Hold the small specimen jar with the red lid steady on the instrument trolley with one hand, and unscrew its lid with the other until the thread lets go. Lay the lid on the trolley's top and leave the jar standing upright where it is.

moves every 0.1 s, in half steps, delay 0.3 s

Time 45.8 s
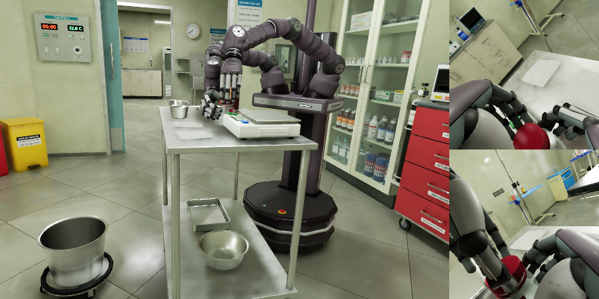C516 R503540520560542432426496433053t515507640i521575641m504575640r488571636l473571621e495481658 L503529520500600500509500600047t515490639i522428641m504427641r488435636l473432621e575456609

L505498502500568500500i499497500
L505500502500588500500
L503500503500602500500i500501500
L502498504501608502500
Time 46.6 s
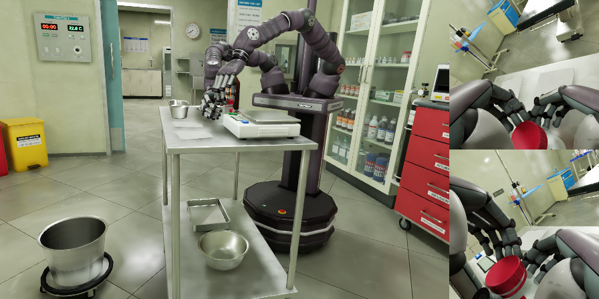C516 R503540520560542432426496433053t515507640i521575641m504575640r488571636l473571621e495481658 L503531521502600501574498568058t515495639i521422641m504421641r488421636l473419621e591448595

L505492498502556504500
L504494498502534504500t500496500i500506500m500505500r500505500l500504500
L502498499501514502500i500506500m500505500r500505500l500505500
L502498499501500502500t500498500i500506500m500505500r500506500
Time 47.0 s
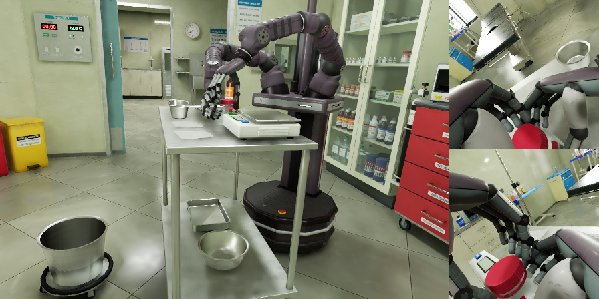C516 R503540520560542432426496433053t515507640i521575641m504575640r488571636l473571621e495481658 L503529521501600499596499527050t515492639i521427641m504425641r488425636l473422621e600456582

L501498502500478500500t500502500i500501499m500505500r500506500l500505500
L501498502500456500500t500496500i500504499m500501500r500506500l500507500
L501500502500432500500t500484498i500509497m500503498
L501500502500412500500t501474496i499514496m501505498
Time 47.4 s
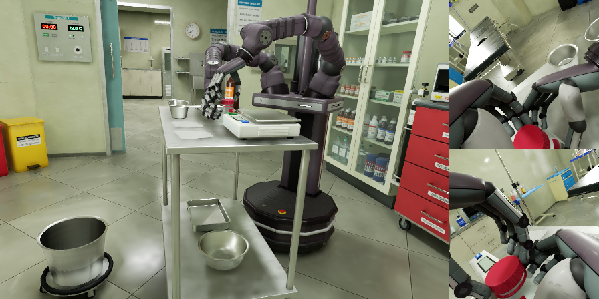C516 R503540520560542432426496433053t515507640i521575641m504575640r488571636l473571621e496481658 L503529520500600500597500524046t515492640i521431641m504430641r488432636l473427621e601457581

L503498501500400500500t502472495i499516495m501507497
L504498498500392500500t502472495i499517495m500510497r500502500l500502500
L503496497498390501500i499518495
L503496497497392499500t503473495r500504498e412534584
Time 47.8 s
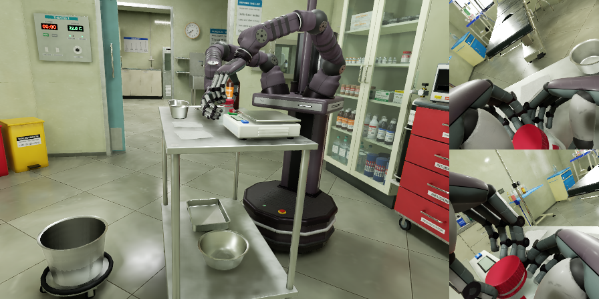C516 R503540520560542432426495432053t515507640i521575641m504575640r488572636l473571621e495481658 L503529520501600501580499560042t515488639i521432641m504430640r488436636l473433621e594449591

L504496498496402500500r500504498
L503494501497418499500
Rt501528495m500491498r501494498 L503492501497442499500
L503488503497462499500
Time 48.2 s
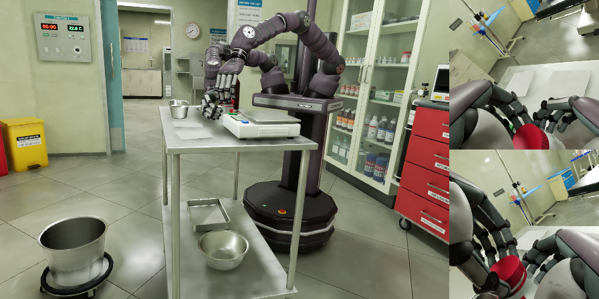C516 R503540520560542432426495432053t514507640i521574641m504575640r488572636l473571621e496481658 L503529520500600501534499594042t516488640i522432641m503430640r487438635l473435621e580451605

hold
L503492503
Lt500473495r501501500
hold
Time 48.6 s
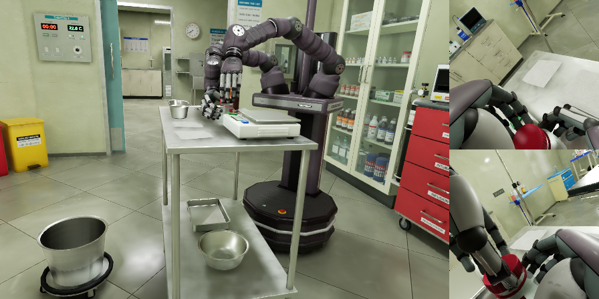C516 R503540520560542432426495432053t515507640i521574641m504575640r488571636l473571621e495481658 L503528519500600500508500600041t517488640i522432641m503430640r487439635l473435621e575456609

hold
L503490503502502499500
Rt501521497i499488497m500493498r500496499 L503480503
R501498502t500507500i500496500m500498500r500499500 L503470503500504500500
R502498504t500499500i500501500m500501500r500501500l500501500 L504464505500506500500t499473494m501510497r500502499
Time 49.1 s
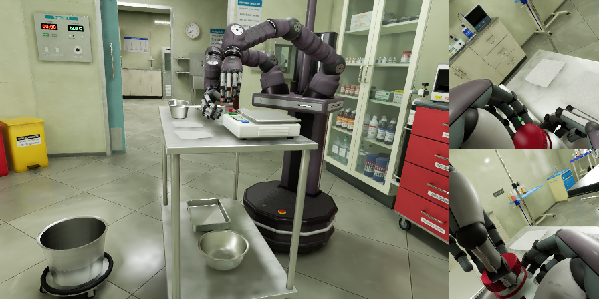C516 R503540520560542432426495433053t515507640i521574641m504575640r488571636l473571621e495481658 L503528520500600499507501600041t517488640i522432641m503430640r488438636l473435621e575456609

R504498505t499497500i500503500m500503500r500503500l500504500 L506464513
R502498505t499496500i500505500m500505500r500505500l500506500 L510468522500506500500
R500496509t500488499i500516499m500516499r500515500l500520500 L513476536500506500500
R495494513t500482499i500519499m500519500r500522500l500522500 L516484547500508500500
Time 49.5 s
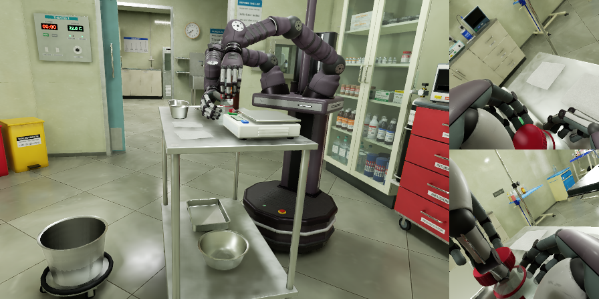C516 R503540520560542432426495433057t515505640i521577641m504577641r488573636l473573621e495481658 L503523520500600500510500600041t515488640i522432641m503430640r488438636l473435621e576454609

R486490523r500518499 L519492557500508500500
R472482536t500494500i500505500r500509499 L522498565500510500500
R454472559l500504500 L524502570500510500500
R439460581t500501500 L527506576500510500500
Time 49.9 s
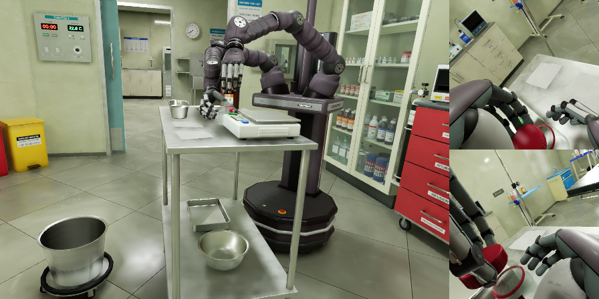C516 R502539522560542432426496433094t515487639i521596640m504596641r488595636l473596621e494480660 L505520526500600500513500599042t515488640i522432641m504430640r488438636l473435621e579446614

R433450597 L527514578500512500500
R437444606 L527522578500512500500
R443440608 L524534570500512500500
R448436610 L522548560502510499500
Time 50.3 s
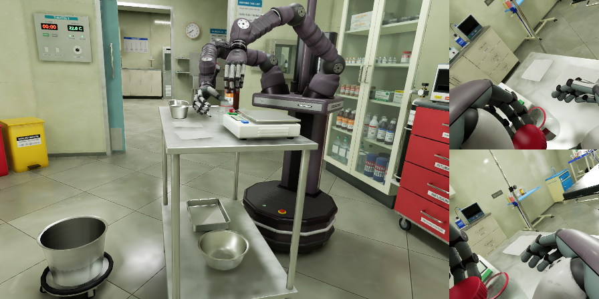C516 R493534533560542432426495433095t515487639i521597640m504597641r488597636l473600621e490475670 L508521537500600499519500598041t515488640i522432641m504430640r488438636l473435621e582437623

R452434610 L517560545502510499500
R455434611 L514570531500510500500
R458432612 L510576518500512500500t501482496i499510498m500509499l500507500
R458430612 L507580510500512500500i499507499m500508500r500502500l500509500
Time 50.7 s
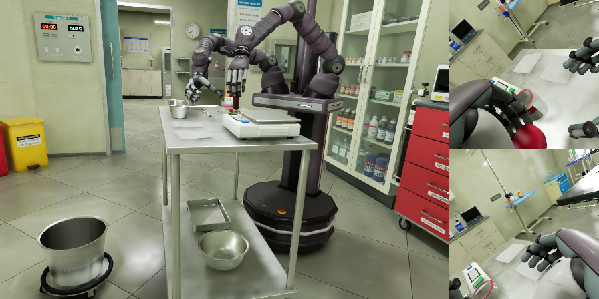C516 R484525550559542432426495433095t515487639i521597640m504597641r488597636l473600621e486467686 L511528547500600500525500597017t516473637i521445637m504436638r488437636l473435621e582434631

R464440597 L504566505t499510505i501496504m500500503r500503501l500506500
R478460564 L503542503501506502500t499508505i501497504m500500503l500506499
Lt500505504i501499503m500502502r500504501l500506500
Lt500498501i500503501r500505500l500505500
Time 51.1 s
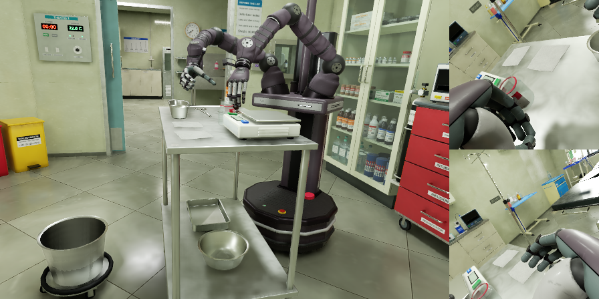C516 R477515567559542431426495433095t515487639i521597640m504597641r488597636l473600621e487457702 L512540550501600500531500595000t515462636i520450638m504445638r488441635l473443621e578438633

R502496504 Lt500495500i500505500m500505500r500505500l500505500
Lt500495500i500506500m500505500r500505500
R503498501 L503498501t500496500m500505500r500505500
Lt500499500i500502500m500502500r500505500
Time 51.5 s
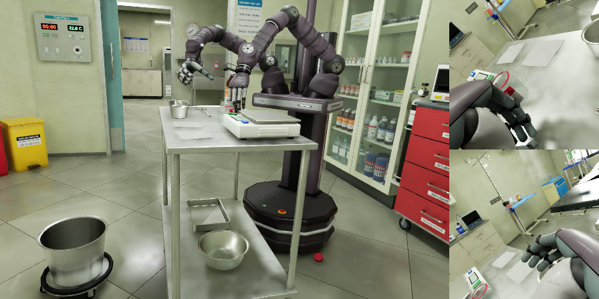C516 R476512571560542432426495433095t515487639i521597640m504597641r488597636l473600621e488455705 L512543550500600500532500595001t515465640i521450641m504448641r488447636l473450621e577439633

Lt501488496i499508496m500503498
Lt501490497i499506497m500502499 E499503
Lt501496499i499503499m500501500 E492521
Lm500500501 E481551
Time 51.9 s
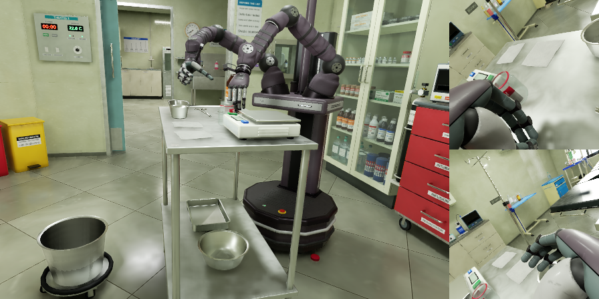C516 R476512571560542432426495433095t515487639i521597640m504597641r488597636l473600621e488455705 L512543550500600500532500595000t515462640i522453641m504452640r488453636l473452621e577439633

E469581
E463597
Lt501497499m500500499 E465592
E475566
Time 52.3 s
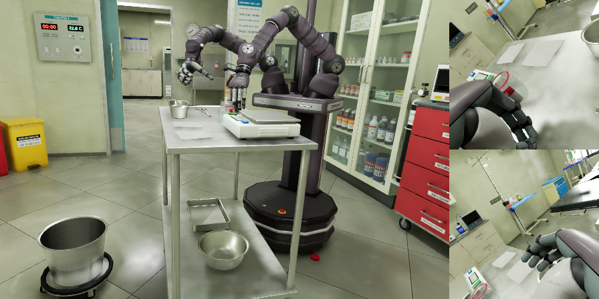C516 R476513571560542432426495433095t515487639i521597640m504597641r488597636l473600621e488455705 L512543550500600500532500595000t514462640i521453642m504453641r488453636l473452621e577439633

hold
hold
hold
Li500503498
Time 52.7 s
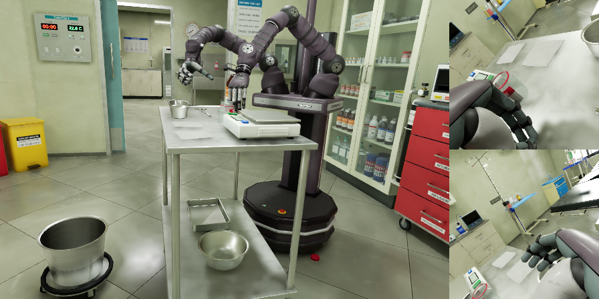C516 R476513571560542432426496433095t515487639i521597640m504597641r488597636l473600621e488455705 L512543550500600500532500595000t514462640i521453642m504452640r488453636l473452621e577439633

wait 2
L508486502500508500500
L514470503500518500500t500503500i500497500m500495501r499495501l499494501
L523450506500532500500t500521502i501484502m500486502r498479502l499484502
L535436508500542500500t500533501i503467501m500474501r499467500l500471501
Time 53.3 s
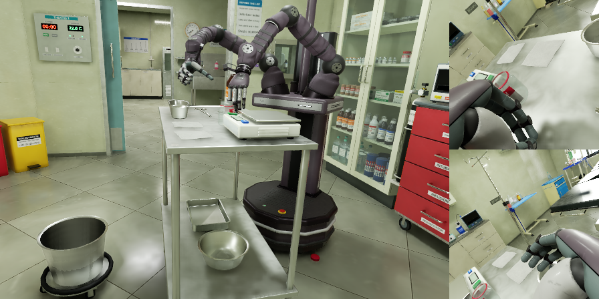C516 R476513571560542432426495433095t515487639i521597640m504597641r488597636l473600621e488455705 L512543550500600500532500595000t514462639i522453641m504452640r488453636l473452621e577439633

L547434511500550500500t500533499i499469499m500472499r501476499l501470499
L561438514500552500500i498481498m500481499
L571450519500554500500t501507499m500490500r501492499l500490498
L580458520501554502500m500496500
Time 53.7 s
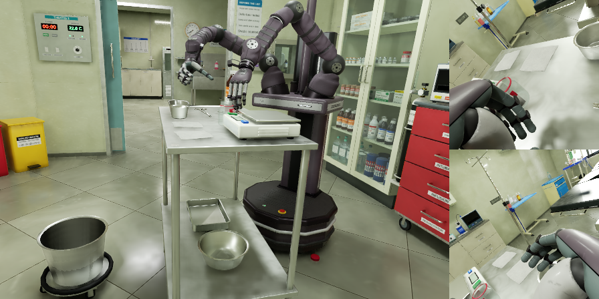C516 R476513571560542432426496432095t515487639i521597640m504597641r488597636l473600621e488455705 L515535551500600500547500588044t514488641i524427643m504431641r486426637l472427623e586430630

L584466522501554502500
L584470522501554502500
L578474521501550502500
L570476517500544500500
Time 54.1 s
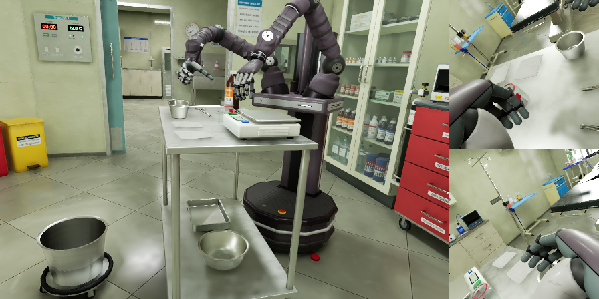C516 R476513571560542432426495432095t515487639i521597640m504597641r488597636l473600621e488455705 L526528553500600500570500571069t515500640i521416641m504416641r488415636l473412620e605419622

L558480513500536500500
L544482511500528500500
L529488507
hold
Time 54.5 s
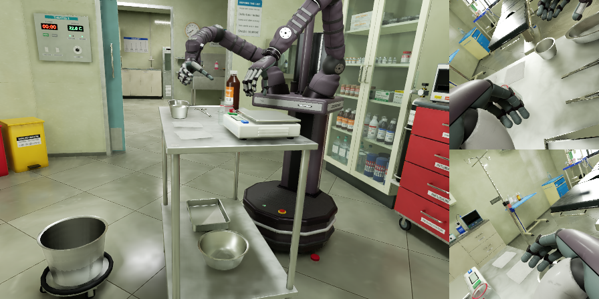C516 R476512571560542432426495433095t515487639i521597640m504597641r488597636l473600621e488455705 L538524556500600500587500550069t515500640i521416641m504416640r488415636l473412620e625416611

hold
hold
hold
hold
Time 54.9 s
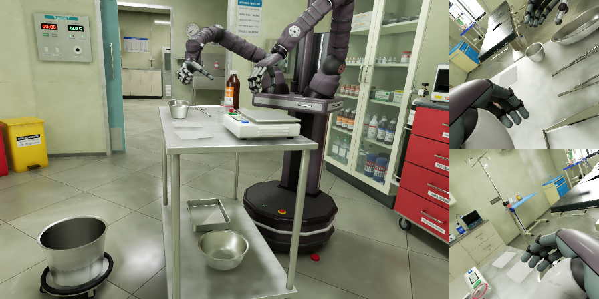C516 R476512571560542432426495433095t515487639i521597640m504597641r488597636l473600621e488455705 L542523557500600500591500542069t515500640i521416641m504416640r488415636l473412620e632416607

hold
hold
L503500501
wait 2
L523500499501508502500
L547500497499516503500
L575500492501524504500
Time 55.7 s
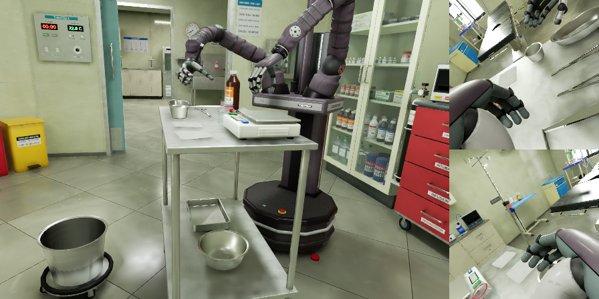C516 R476513571560542432426495433095t515487639i521597640m504597641r488597636l473600621e488455705 L542523557500600500591500542069t515500640i521416641m504416640r488415636l473412620e632416607

L590498489501528504500e597514467
L600498489501532504500e598516473
L607498489499536506500e592516482
L612498490499540506500e586514491
